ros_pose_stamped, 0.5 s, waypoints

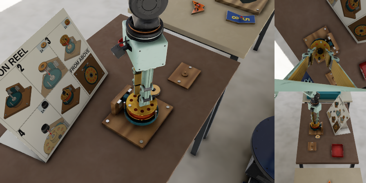R 623 -644 134, 0 0 -100, -61 -79 0, 38. Camera 1066 -367 760, -54 -36 -76, -56 83 1
pose: {position: {x: 0.6228, y: -0.6444, z: 0.1337}, orientation: {x: 0.947, y: -0.321, z: 0.003, w: 0.000}}
gripper: {position: 0.0382}

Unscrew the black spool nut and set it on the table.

pose: {position: {x: 0.6229, y: -0.6445, z: 0.1335}, orientation: {x: 0.947, y: -0.321, z: 0.003, w: 0.000}}
gripper: {position: 0.0002}
